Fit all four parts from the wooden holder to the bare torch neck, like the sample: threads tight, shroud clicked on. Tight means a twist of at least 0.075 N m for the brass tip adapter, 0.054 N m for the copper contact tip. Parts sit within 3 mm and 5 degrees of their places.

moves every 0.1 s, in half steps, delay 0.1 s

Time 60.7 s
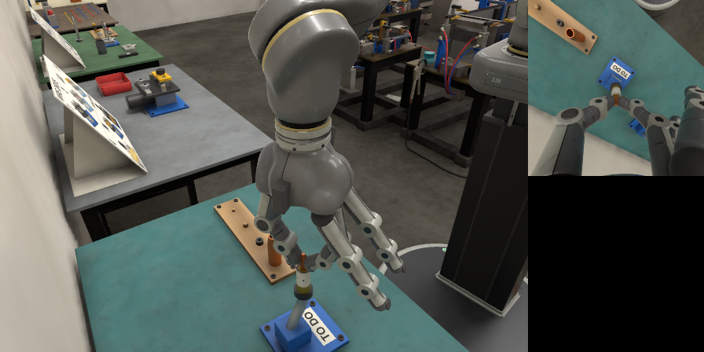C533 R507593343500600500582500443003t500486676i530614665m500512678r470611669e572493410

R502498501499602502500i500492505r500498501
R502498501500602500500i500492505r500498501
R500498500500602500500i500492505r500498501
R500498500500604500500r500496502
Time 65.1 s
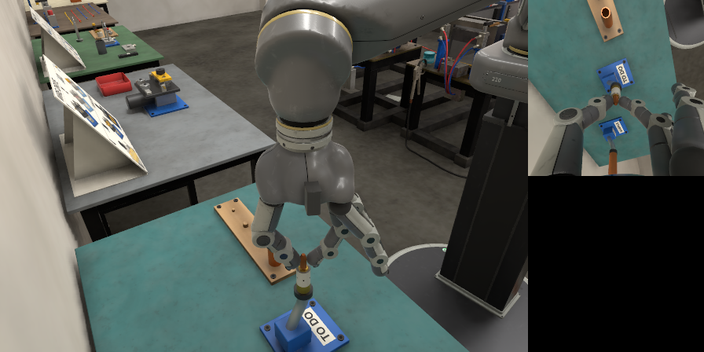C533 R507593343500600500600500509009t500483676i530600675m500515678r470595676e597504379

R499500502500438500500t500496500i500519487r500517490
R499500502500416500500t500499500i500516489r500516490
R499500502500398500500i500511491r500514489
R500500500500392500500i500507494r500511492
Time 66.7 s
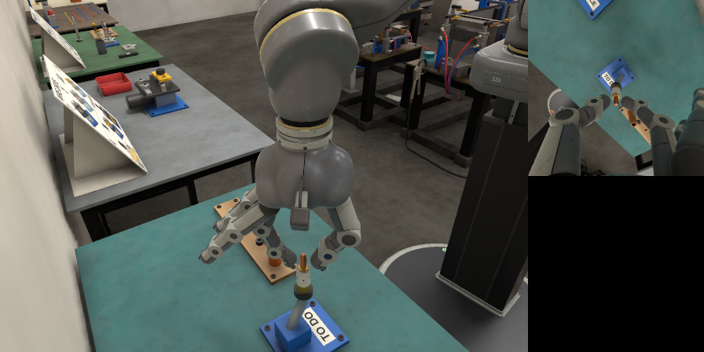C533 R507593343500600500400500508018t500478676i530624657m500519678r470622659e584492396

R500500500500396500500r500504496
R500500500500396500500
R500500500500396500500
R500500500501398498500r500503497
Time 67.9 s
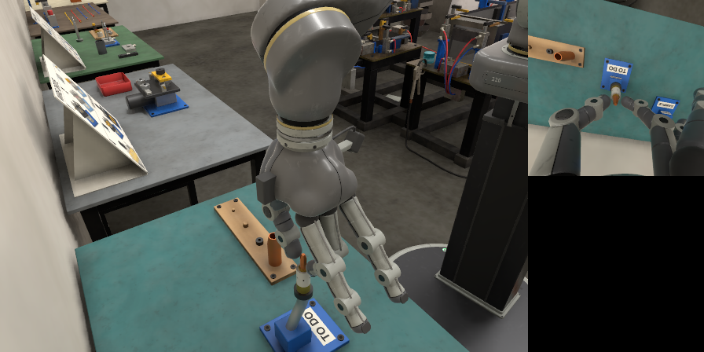C533 R507593343500600500569500428018t500478676i530624657m500519678r470620661e574491408

R500502500500398500500r500503497
R500500500500410500500r500503497
R499498502500428500500r500503497
R500500500500458500500r500507494
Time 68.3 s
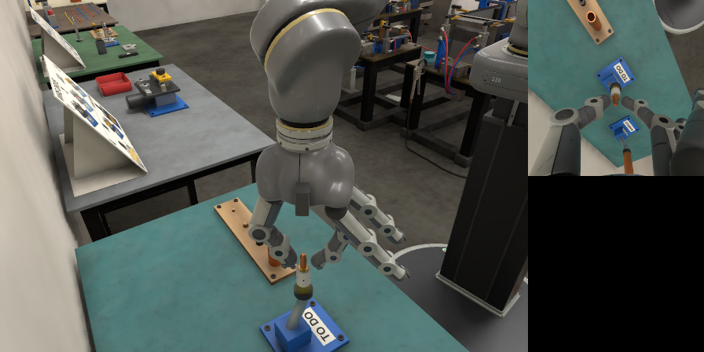C533 R507593343500600500600500495018t500478676i530624657m500519678r470618663e571493411

R500500500
Rr500508493
Rr500503497
hold
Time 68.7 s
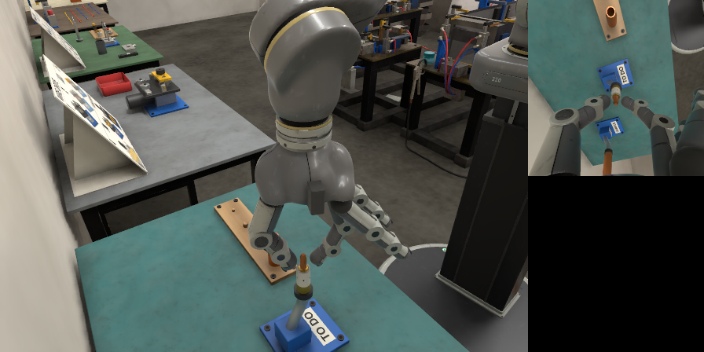C533 R507593343500600500599500514018t500478676i530624657m500519678r470624658e570493412

R500500500500500500500
Rt500505500m500495500
R500500500500502500500
R500500500500504500500t500505500m500494500
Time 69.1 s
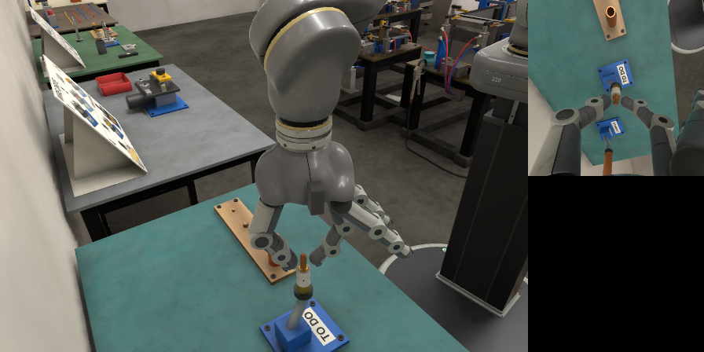C533 R507593343500600500599500514014t500480676i530624657m500517678r470625657e570493412

R500500500500506500500t500505500m500494500
R500500500500508500500t500505500m500494500
R500500500500510500500t500503499m500495498
R502500501500522500500t500511495i500496504m500482491r500495504
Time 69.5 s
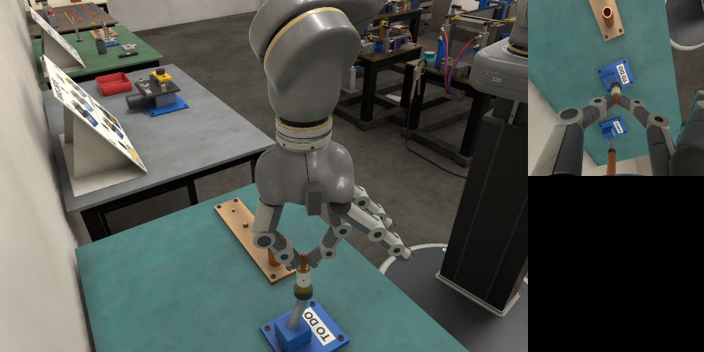C533 R507593343500600500600500508005t500484677i530624657m500513679r470625657e571493412

R500500500500544500500t500519490i500493506m500470483r500493506
R500500500500568500500t500523488i500493506m500466480r500493506
R500498500499586502500i500492506r500492506
R500498500499596502500i500492506m500466481r500492506
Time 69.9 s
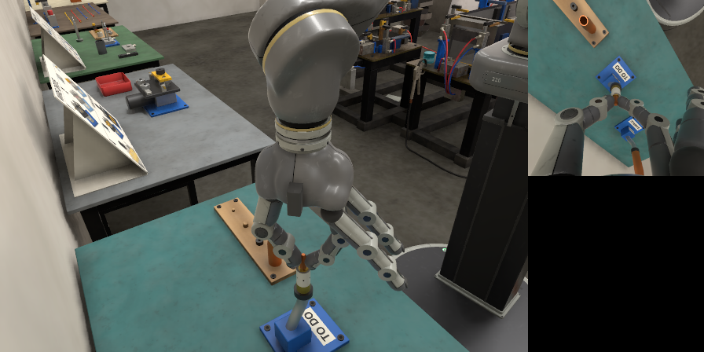C533 R507593343500600500595500468002t500486675i530618663m500511678r470618662e572493410

R500498500500600500500i500492506r500492506
R500498500500600500500i500492505r500492505
R502498501500602500500i500493505r500492505
R502498501500604500500i500494503r500492505
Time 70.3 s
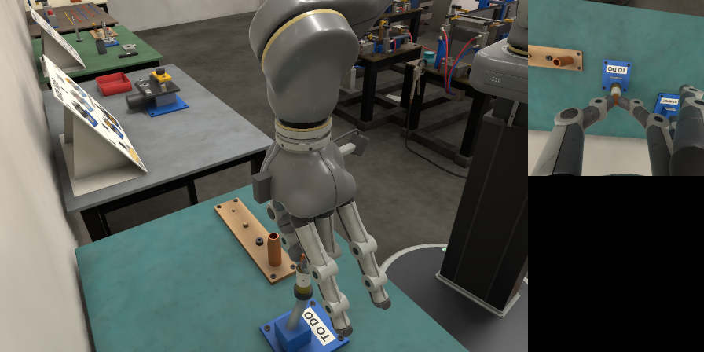C533 R507593343500600500545500411002t500486675i530608670m500511678r470608670e574492407

R500498500500606500500i500496502r500492505
R502498501500606500500i500499500
R502498501502604501500i500496502
R502498501500604500500
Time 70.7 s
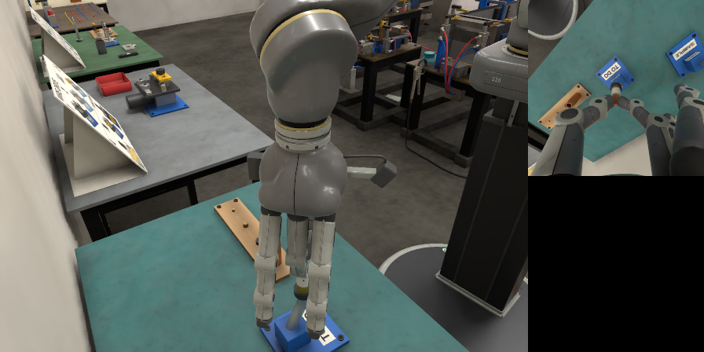C533 R507593343500600500466500406002t500486675i530603672m500511678r470599675e578491404

R502498501500604500500
R502498501500604500500i500497501
R502498501500606500500
R502498501500606500500i500497501
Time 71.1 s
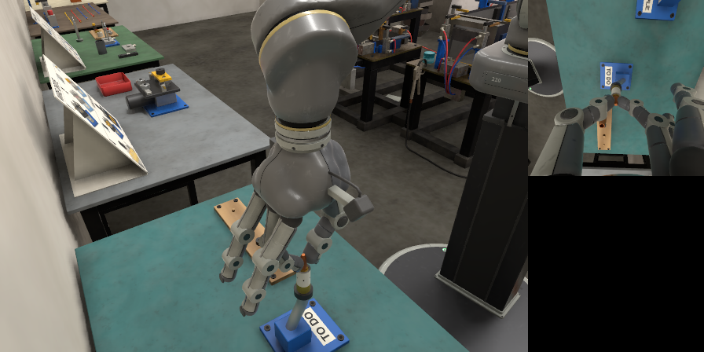C533 R507593343500600500408500460002t500486675i530598675m500511678r470599675e581491399

R500498500500604500500i500497501
R500498500500604500500
R502498501500604500500
R502498501500604500500
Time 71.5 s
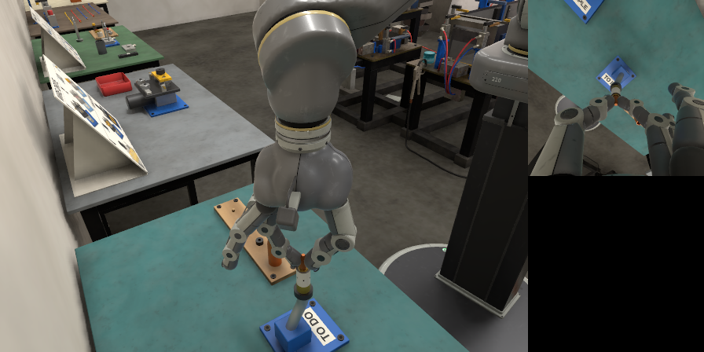C533 R507593343500600500408500539002t500486675i530595676m500511678r470599675e585492395

R500498500500606500500
R500498500500606500500
R500498500500604500500
R500498500500604500500
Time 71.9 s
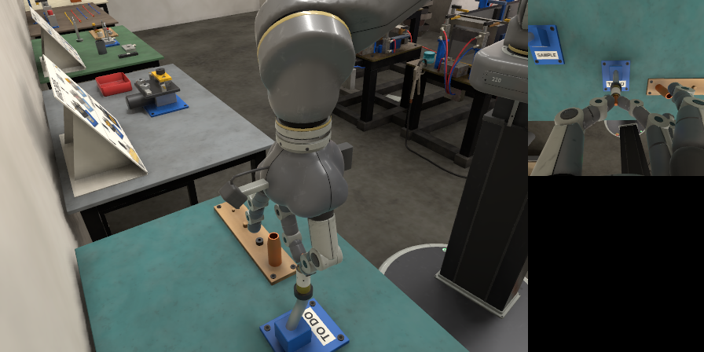C533 R507593343500600500466500594002t500486675i530595676m500511678r470599675e588494390

R500498500500606500500
R500498500500606500500
R500498500502604501500e522520476
R500498500502604501500
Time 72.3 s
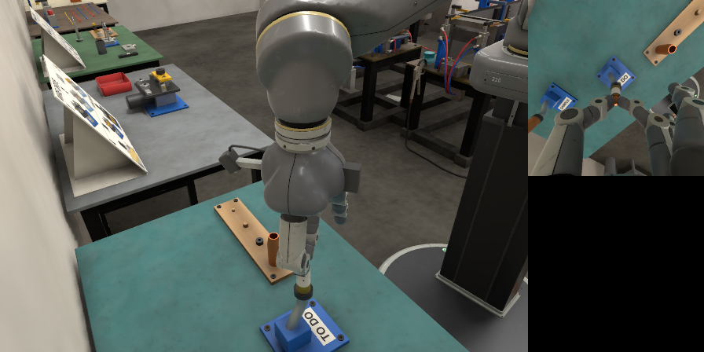C533 R507593343500600500545500589002t500486675i530595676m500511678r470599675e592497386

R500498500499606502500
R500498500499606502500
R500498500500602500500
R500498500500580500500
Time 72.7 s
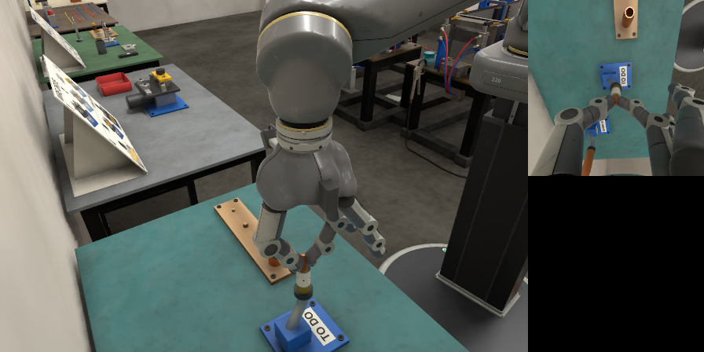C533 R507593343500600500596500529002t500486675i530595676m500511678r470599675e596502381

R502498501500552500500e509516487
R500500503500538500500e517538475
R500498503500532500500e522560464
R502498501502520501500e518548474
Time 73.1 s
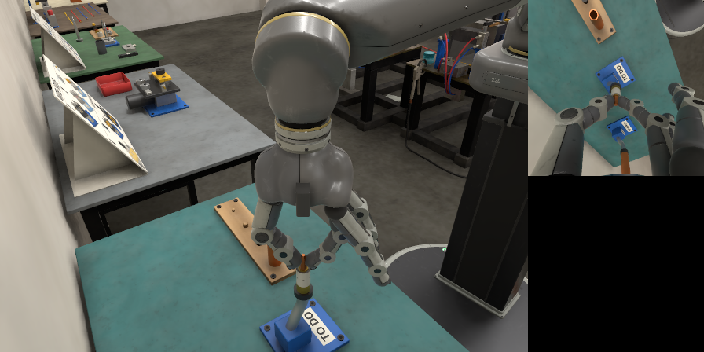C533 R507593343500600500599500489003t500486675i530595676m500512678r470599675e598508377

hold
hold
hold
Rt500513495m500480491
R500498503500498500500t500501500m500498500
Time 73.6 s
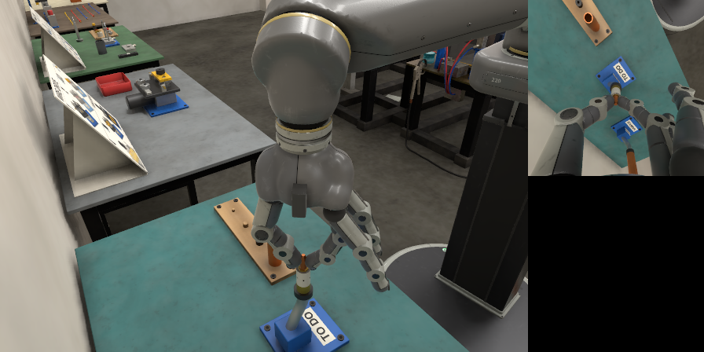C533 R507593343500600501599500483003t500485675i530595676m500512678r470599675e600514373

R500498503500496500500t500499500m500501500
R500500500500496500500t500498499m500502499
R500500500500496500500t500497499m500503499
R500498500500496500500t500493499i500507497m500507499r500506497
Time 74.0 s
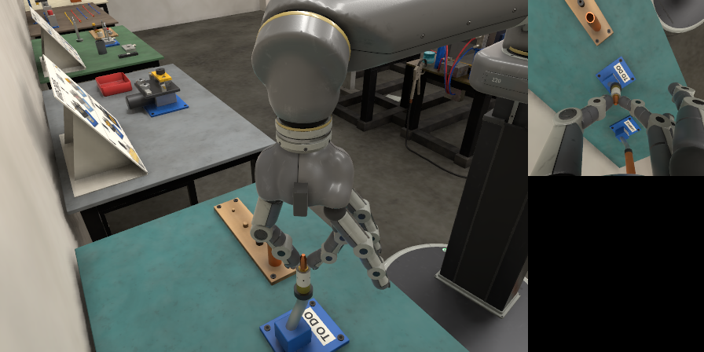C533 R507593343500600501599500486008t500483676i530595676m500514678r470599675e600514373

R500486500t500484500i500518490m500515500r500514491
R500474503t500487500i500520488r500518488
R496470517i500518488r500516488
R490476535i500513491r500512490
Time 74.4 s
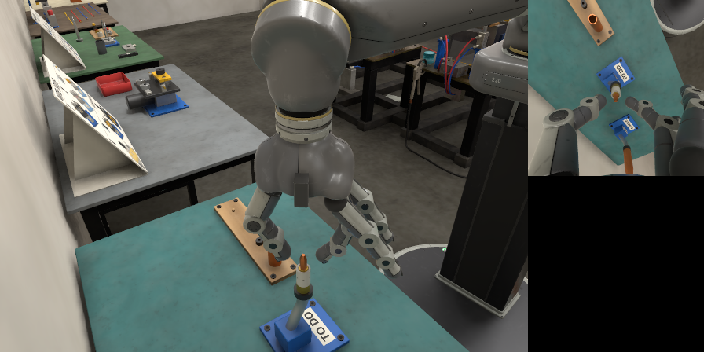C533 R507589344500600500599500488035t500470676i530613666m500528678r470614666e600512374

R484498562498498499500i500508493r500508494
R479520583500494497500i500505496r500505496
R475534592500492497500
R472542595500490497500
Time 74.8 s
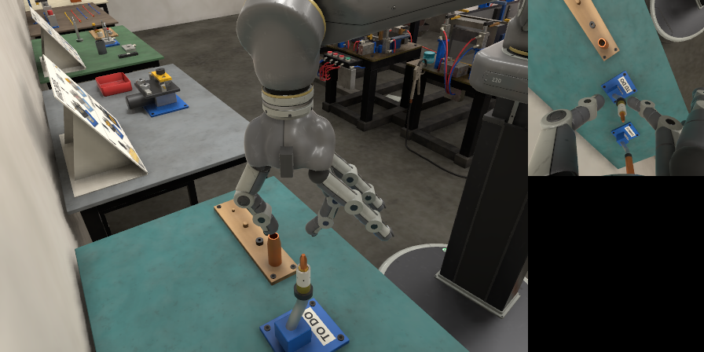C533 R503591358501600500600499491038t500468675i530624657m500530678r470624657e599508376

R476550590501490496500
R478556580501492498500
R484558562501494498500
R490554542501494498500e478528504
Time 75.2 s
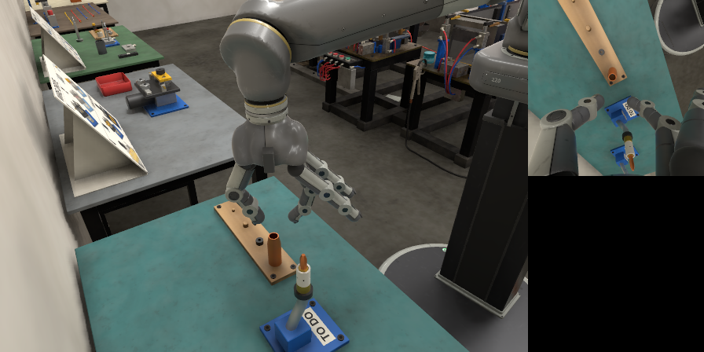C533 R498602377503600500600497498039t500468675i530625657m500530678r470624657e592509380

R493544524
R498534510500498500500
R500518503
hold
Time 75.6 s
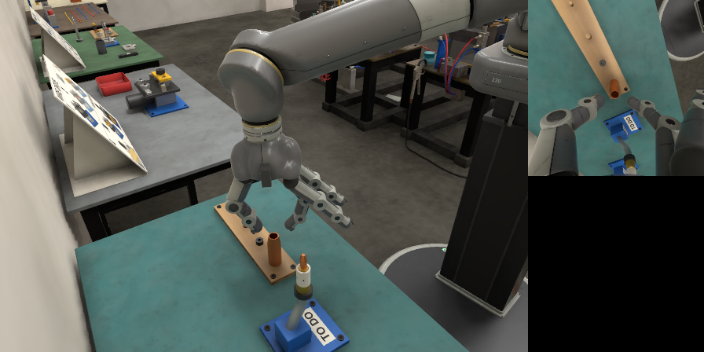C533 R497611382505600500600495500039t500468675i530625657m500530678r470624657e588514381

hold
R500510503
R499522502
R499532502
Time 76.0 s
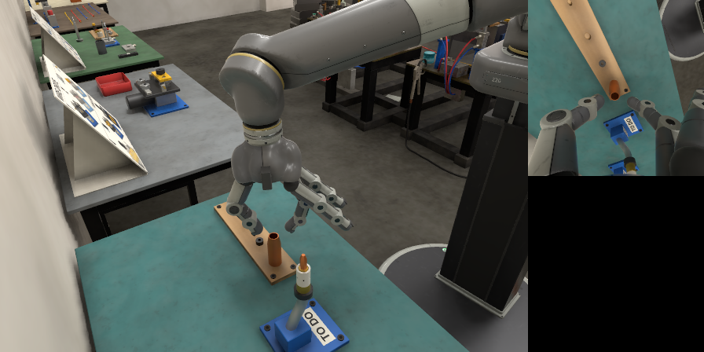C533 R497613382504600500600496500039t500468675i530625657m500530678r470624657e588515381

R500534500
R501532498
R500528500
R500522500
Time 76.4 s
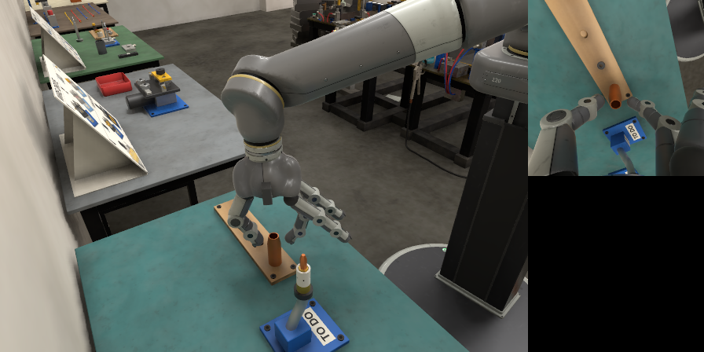C533 R496620382504600500600496500039t500468675i530625657m500530678r470624657e587519380

R500514500
R500506500
R500502500
hold
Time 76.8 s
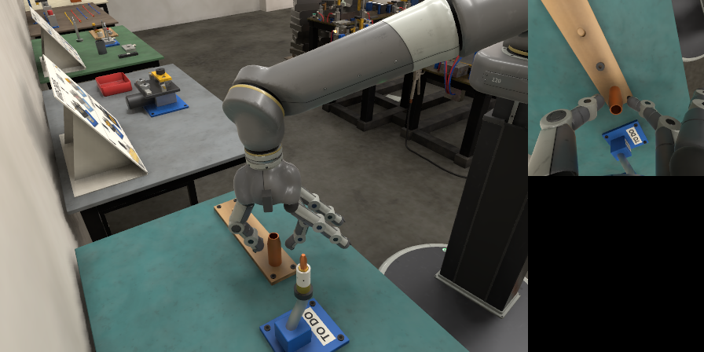C533 R496623382504600500600496500039t500468675i530625657m500530678r470624657e586521380

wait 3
R500500500
hold
hold
Rt500504500m500495500
hold
Rm500495500
Rt500504500m500495500
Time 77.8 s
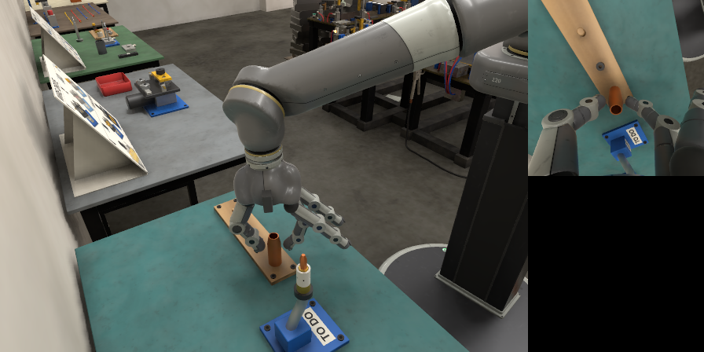C533 R496623382504600500600496500032t500471675i530625657m500526678r470624657e587521380

Rt500504500m500495500
Rm500495500
Rt500504501m500495500
Rt500501501m500500499
Rt500507498i500498501m500487495r500498502
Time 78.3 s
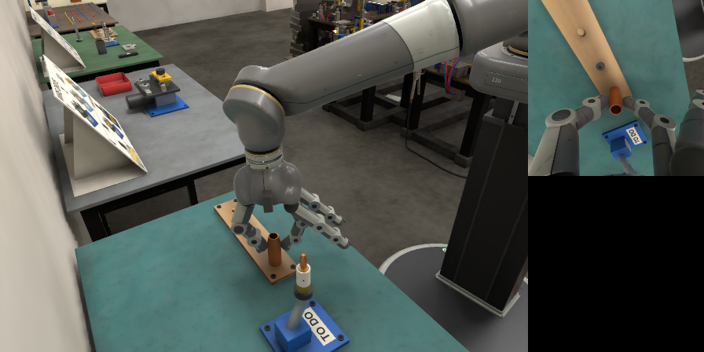C533 R496623382504600500600496500023t500475676i530625657m500521679r470624657e587521380

Rt500515493i500495504m500474488r500493506
Rt500523490i500493506m500465483
R500500500i500492506r500492506
R500490500i500492506r500492506
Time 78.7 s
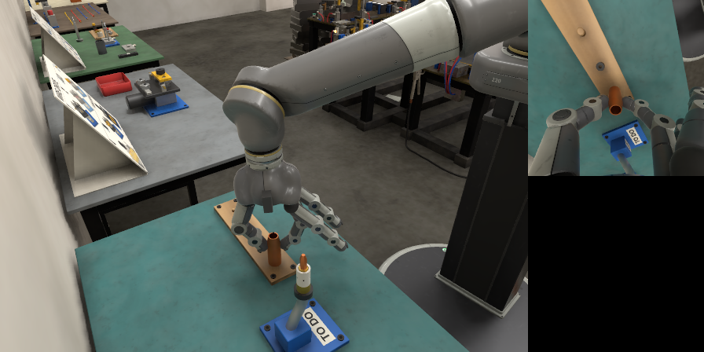C533 R496623382504600500600496500019t500477675i530619662m500519677r470618663e587521380

R500474500i500492506r500492506
R501454498500498500500i500492505r500492505
R502434494500494500500i500492505r500492505
R505416482501488498500i500492505r500493504
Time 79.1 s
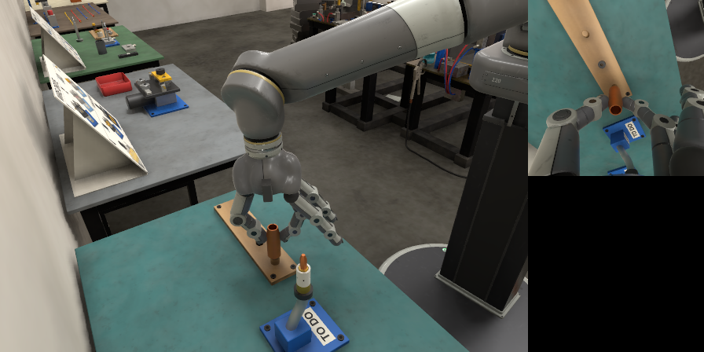C533 R496616381504600500600496502019t500477675i530608669m500519677r470608670e587517380

R510400468501484498500i500492505r500492504
R513396450500482500500
R518400432500480500500r500494503
R522412416501480498500r500494502
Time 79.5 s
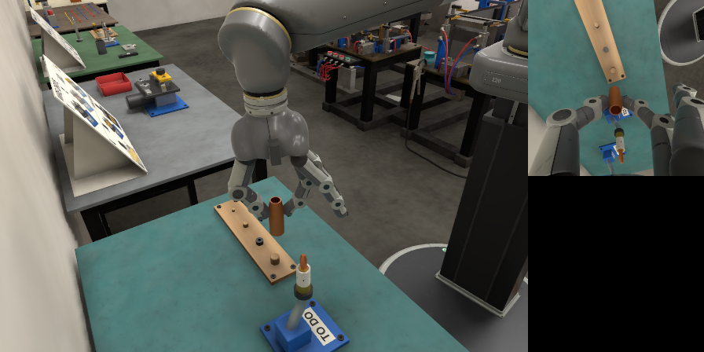C533 R499594373504600500599496514019t500477675i530600675m500519677r470600674e592506381

R524424407501480498500
R525442408500482500500
R522458416500486500500
R519474430498488499500
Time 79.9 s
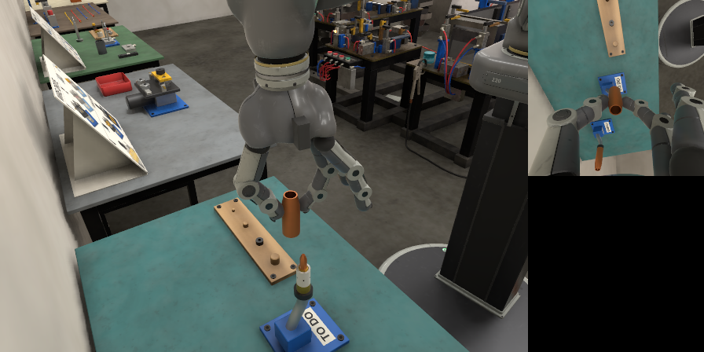C533 R504579353504600502596496528019t500477675i530599675m500519677r470594676e596502381

R513490450498490499500
R506498470
R504500488
R501500498
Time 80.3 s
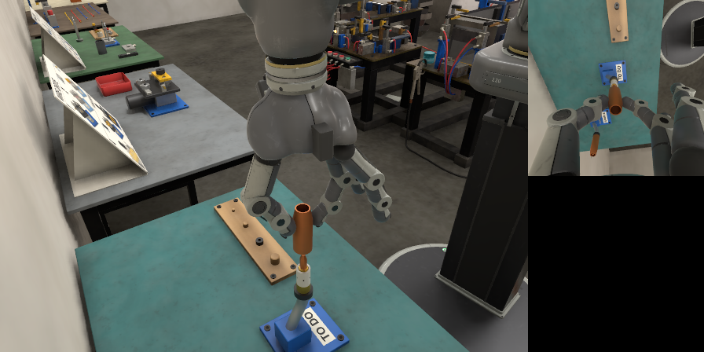C533 R507577343504600502594496533019t500477675i530599675m500519677r470594676e595504380

hold
hold
R500514500
R500528500
R502532501
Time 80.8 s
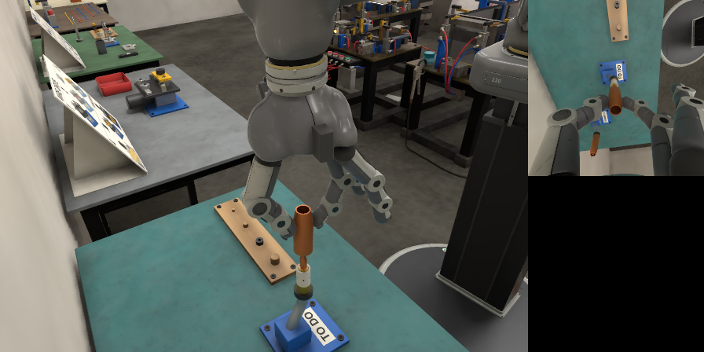C533 R507578343504600501594496533019t500477675i530599675m500519677r470594676e595504380

R502528501500498500500
R500522500500494500500
R500516500500490500500
R500510500500482500500e502506497
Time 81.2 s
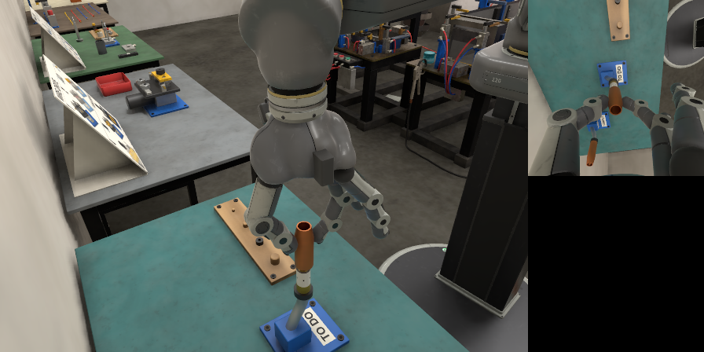C533 R507585343504600502593495535019t500477675i530599675m500519677r470594676e595507379

R500504500500472500500
R500502500500468500500
R500502500500470500500
R500504503500472500500
